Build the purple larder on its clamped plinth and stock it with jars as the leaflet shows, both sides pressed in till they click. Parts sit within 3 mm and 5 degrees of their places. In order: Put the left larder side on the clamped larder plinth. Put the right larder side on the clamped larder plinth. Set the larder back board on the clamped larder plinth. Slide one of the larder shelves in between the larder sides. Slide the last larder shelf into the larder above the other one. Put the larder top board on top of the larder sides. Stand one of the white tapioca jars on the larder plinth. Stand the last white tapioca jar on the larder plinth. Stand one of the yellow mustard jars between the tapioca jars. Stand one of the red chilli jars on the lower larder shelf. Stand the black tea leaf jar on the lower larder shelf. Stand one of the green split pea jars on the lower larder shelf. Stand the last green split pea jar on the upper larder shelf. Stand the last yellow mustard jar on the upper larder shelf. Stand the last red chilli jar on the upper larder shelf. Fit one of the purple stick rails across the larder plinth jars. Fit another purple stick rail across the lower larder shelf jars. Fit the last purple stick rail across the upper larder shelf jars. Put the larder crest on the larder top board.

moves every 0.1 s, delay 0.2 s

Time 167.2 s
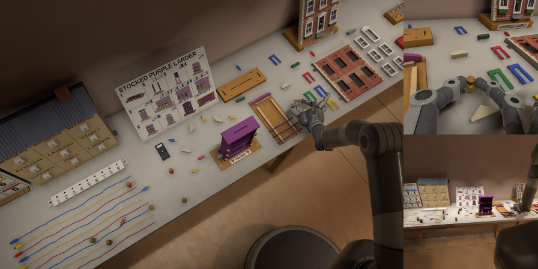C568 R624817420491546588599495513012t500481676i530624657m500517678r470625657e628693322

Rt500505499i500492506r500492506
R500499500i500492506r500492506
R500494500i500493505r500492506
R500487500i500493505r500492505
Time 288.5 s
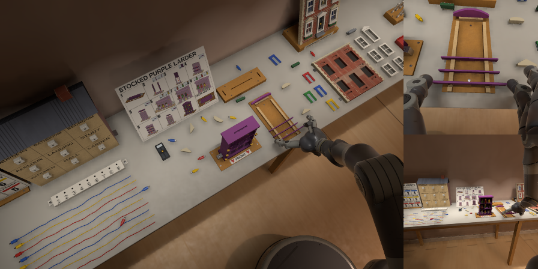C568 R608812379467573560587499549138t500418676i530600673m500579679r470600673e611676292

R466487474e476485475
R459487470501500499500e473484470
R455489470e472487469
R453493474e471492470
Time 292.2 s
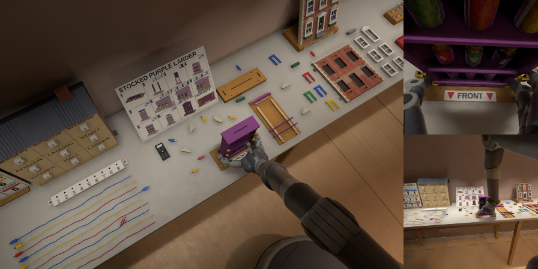C568 R547815359466572560587499549148t500413676i530600673m500584678r470600673e576680266

Ri500514490m500501500r500514490
Ri500508494r500508494
R502497497i500506496r500506496
R504494493
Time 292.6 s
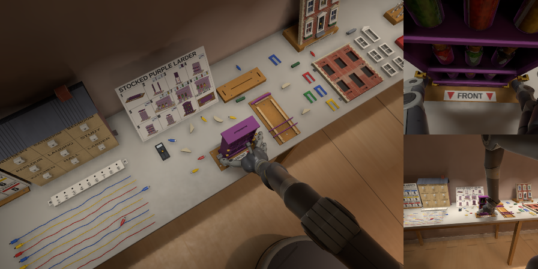C568 R547815359466572561587499549152t500410676i530619662m500588678r470619662e576680266

R507492489i500501499r500501499
R508491487
R506492489i500502498r500502498e500491490
R504494492i500504496
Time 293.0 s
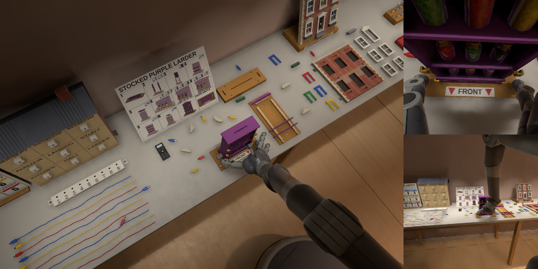C568 R548813356466572561587499549152t500410676i530623658m500588678r470623658e577677265

Rr500504496
R501499500
hold
Rr500504496
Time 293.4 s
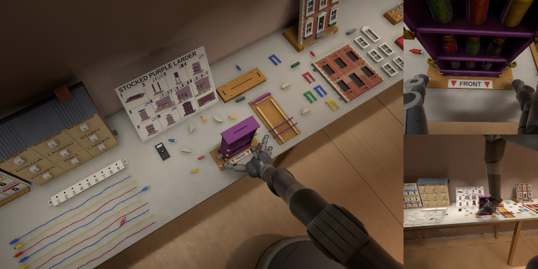C568 R550810352466572561587499549152t500410676i530622659m500588678r470622659e577674261

R500499499t500499499m500501500
R502498497496500498500
R506495497493500497500t500499500
R516492500493499497500t500499500
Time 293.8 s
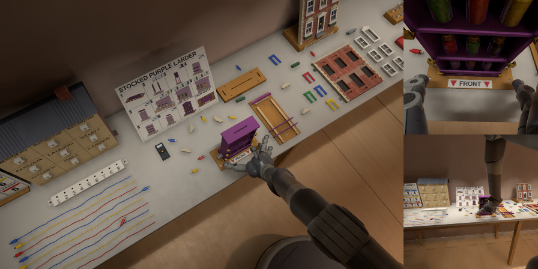C568 R551810352467574559587499549152t500410676i530622659m500589678r470622660e578673262

R527492505493499497500
R539495515497500499500
R549498524501500501500e528496525
R553501527503500502500e527501527
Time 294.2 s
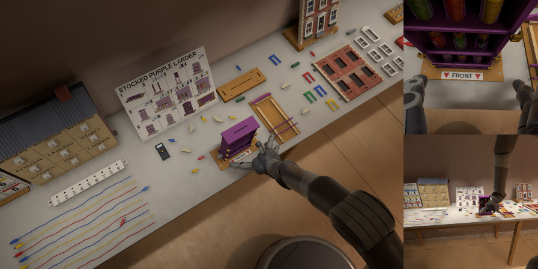C568 R562807354470579553587500549152t500408676i530622659m500589678r470622660e591666270

R554501529503500502500e529504528
R555501529503500502500e531506527
R554501529504500502500e531507526
R550500527504500502500e529508524
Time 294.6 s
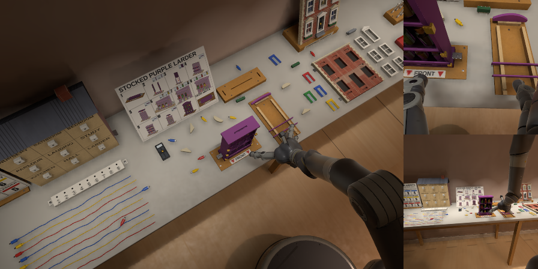C568 R583807365468576556587500550152t500408676i530622659m500589678r470622660e600666279

R545500524503500501500e527507520
R534501517502500501500e521507514
R521500511502500501500
R509499506
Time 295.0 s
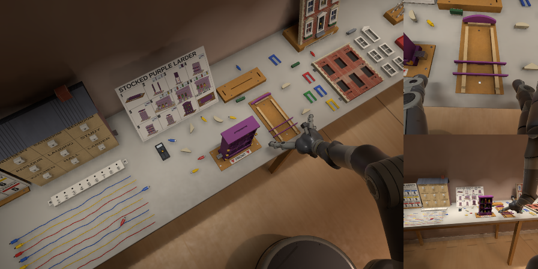C568 R606807377466572560587500550152t500408676i530622659m500589678r470622660e615670290

hold
R500500500
hold
R500501500
R498504503
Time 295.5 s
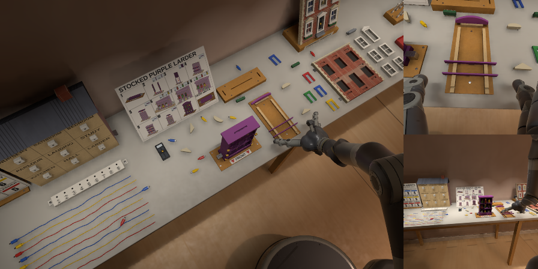C568 R608807378466572561587499550152t500408676i530622659m500589678r470622660e617671291

R496509506
R494514510
R493516512
R494515510
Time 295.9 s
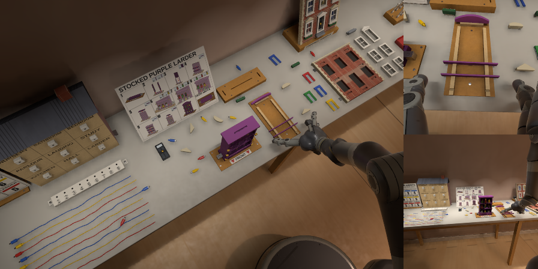C568 R607810380466572561587499550152t500408676i530622659m500589678r470622660e617673292

R496512508
R497510506
R497509504e495510504
R498505502e495506502
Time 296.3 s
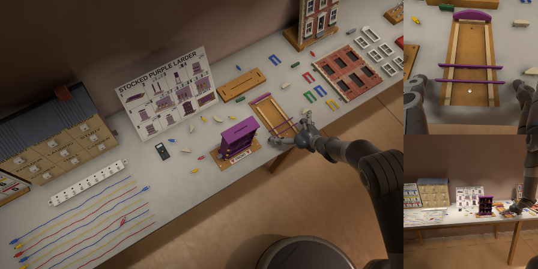C568 R604816385466572561587499550152t500408676i530622659m500589678r470622660e616679296

hold
hold
hold
Rt500504500i500503497m500496500r500503497
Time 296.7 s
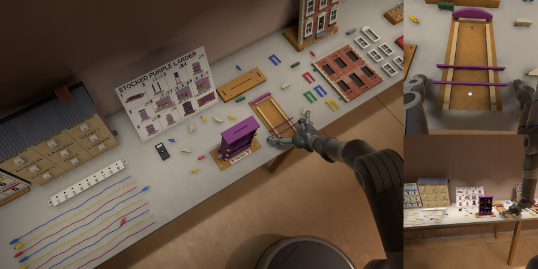C568 R604818385466572561587499550152t500408676i530622659m500589678r470622660e614682297

Rt500512500m500488500
Rt500503501i500502498m500496502r500502498
Rt500501500i500503497m500499500r500504497
Rt500502499m500497499
Rt500503499m500498499
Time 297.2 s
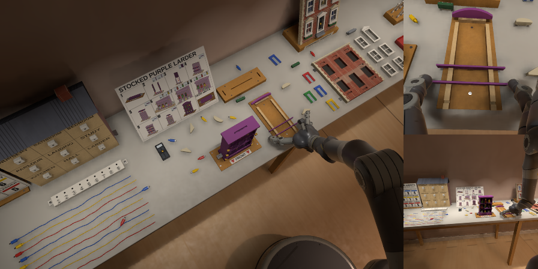C568 R604818385466572561587499550144t500415677i530621660m500583679r470621661e614682297

Rt500504499m500497499
Rt500499500m500499500
Rt500502501i500502498m500493501r500497502
Rt500504502i500498502m500491502r500493506
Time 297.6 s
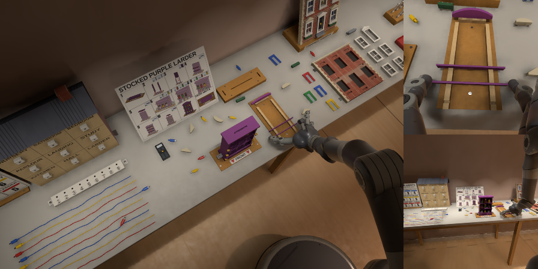C568 R604818385466572561587499550140t500417676i530621661m500581678r470625657e614682297

Rt500506502i500495504m500491502r500493506
Rt500507502i500494505r500492506
R500499500t500506501i500494504r500492506
R500494500i500495504r500492506
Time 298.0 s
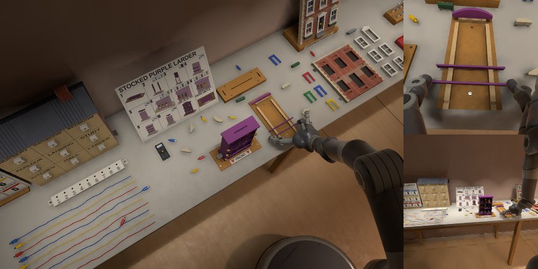C568 R604818385466572561587499550138t500417676i530617664m500578678r470618662e614682297

R500488500i500496503r500492505
R500486500i500495503r500492505
R500487501i500499501r500494504
R500493500r500493504
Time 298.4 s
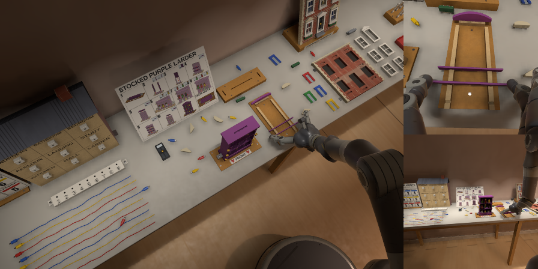C568 R604814385466572561587499550137t500418676i530611669m500578678r470607670e615679296

Ri500498501
R500500500i500499501r500498501
Rr500498501
R500500499i500499501
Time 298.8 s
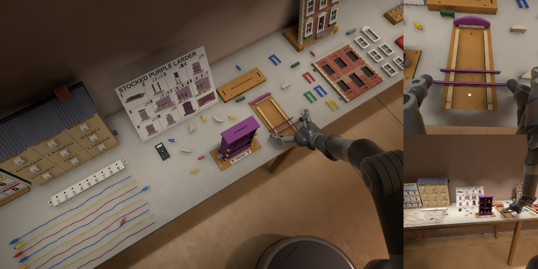C568 R604812386466572561587499550138t500417676i530609670m500578678r470602673e616677295

R495498494i500501499
R487494487e489492490
R478490478e481487483
R471488470499500499500e477483477
R465486467e475481472
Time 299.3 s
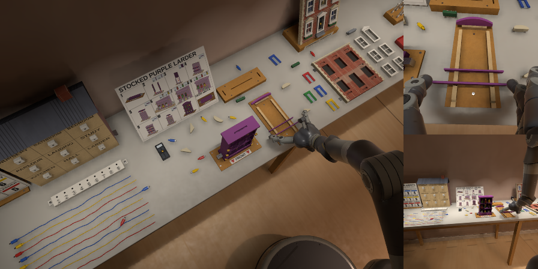C568 R601811383466572561587499550138t500417676i530607671m500578678r470600674e614675293

R460485466500500499500e473481469
R457485469500500498500e474484468
R455487473e475487468
R452488477499500499500e475491469
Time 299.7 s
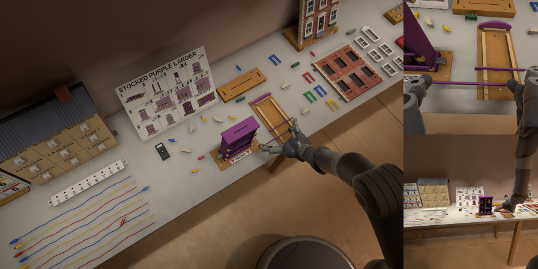C568 R584804367467573560587498550138t500417676i530606672m500578678r470600674e600666278

R451488482499500499500e476494471
R452490486
R456492491500500499500
R467494495
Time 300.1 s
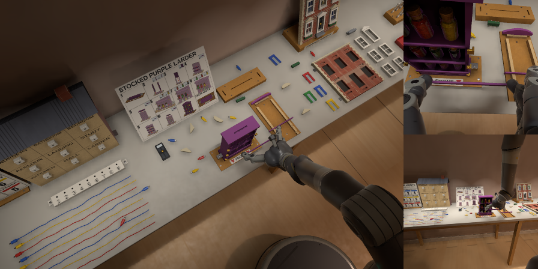C568 R562799358468574560587498550138t500417676i530606672m500578678r470600674e589663265

R479496497
R490498498
hold
hold
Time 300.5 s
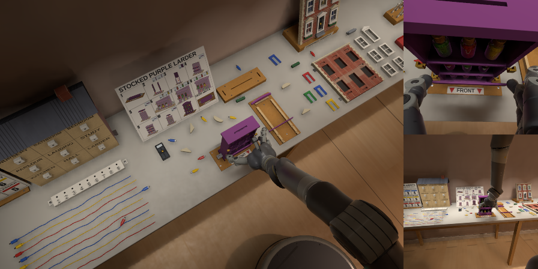C568 R549796356469574560587497550138t500417676i530606672m500578678r470600674e585663261

hold
hold
R498501504
R496502507499500499500
R495503508
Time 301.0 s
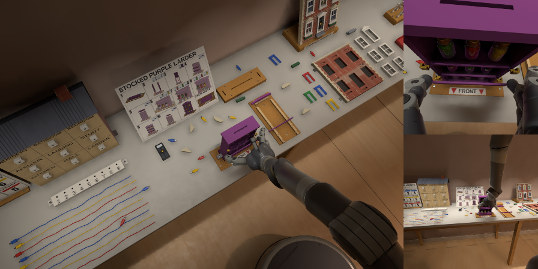C568 R549796356469574560587497550138t500417676i530606672m500578678r470600674e585663261

R496503507
R497504505
R498505501
R498505499
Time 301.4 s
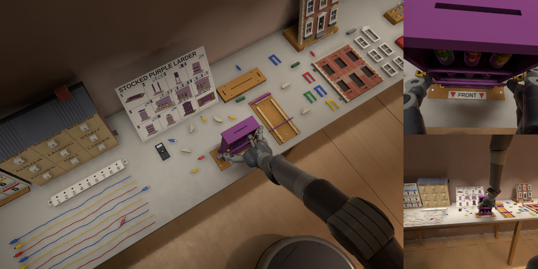C568 R547798359469575559587496550138t500417676i530606672m500578678r470600674e585666264

R497504498
R498505498499500502500
R499505499498500503500
hold
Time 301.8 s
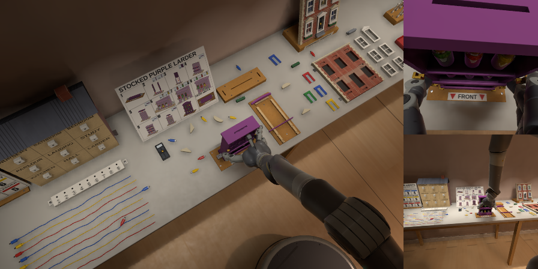C568 R547799359469575559587496550138t500417676i530609670m500578678r470600674e584667264

R498503499
hold
hold
R500500500500500500500
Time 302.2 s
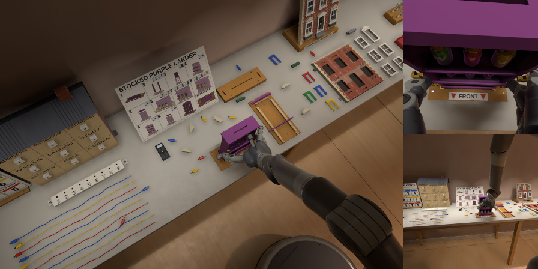C568 R547800359468575559587498549138t500417676i530610669m500578678r470600674e585667265

hold
hold
hold
R500500500500500500500
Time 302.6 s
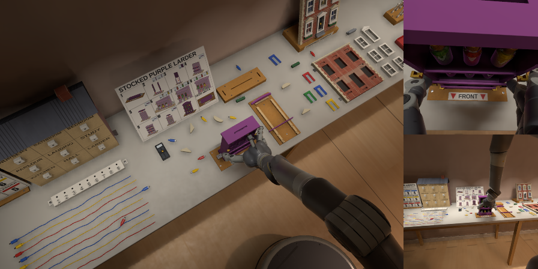C568 R547800359468574559587498549138t500417676i530609669m500578678r470600674e585667265

hold
hold
hold
R500500500
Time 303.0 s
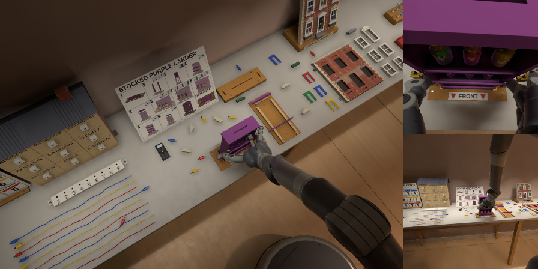C568 R547800359468574559587498549137t500417676i530609670m500578679r470600674e585667265

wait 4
Rt500503501m500496501
Rt500501500i500501500m500499500
Rt500499500m500501500
Rt500497500m500503500
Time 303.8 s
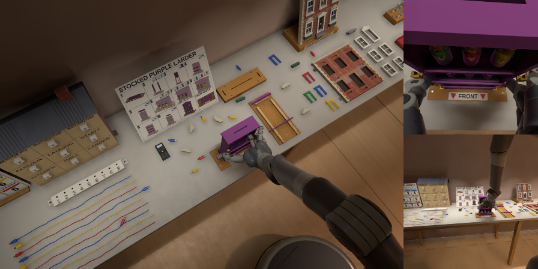C568 R547800359468574559587499549138t500417676i530609670m500578679r470600674e585667265

Rt500496500i500501500m500504500
Rt500494500i500503498m500507500r500506497
Rt500496500i500509493m500507500r500515491
Ri500507495r500516490
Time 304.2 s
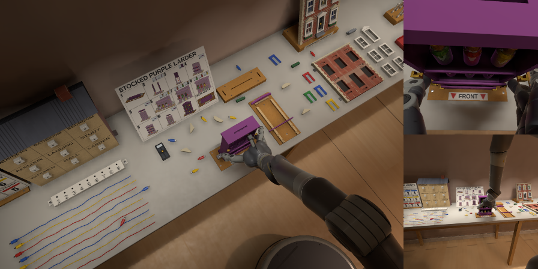C568 R547800359468574559587498549144t500414676i530609669m500581678r470600674e585667265

Rr500514490
Ri500511491r500511491
R500499498i500509492r500508493
R501498495499499500500r500506495
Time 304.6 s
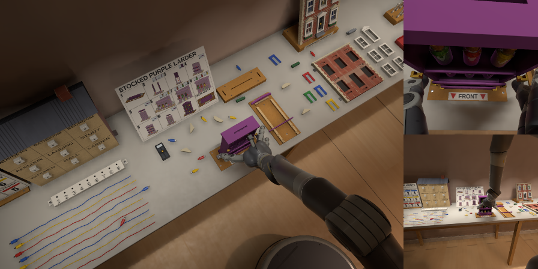C568 R547800359468574559587498549152t500410675i530615665m500588678r470616665e585667265

R503496491
R507493488
R507491488i500501499
R506492490
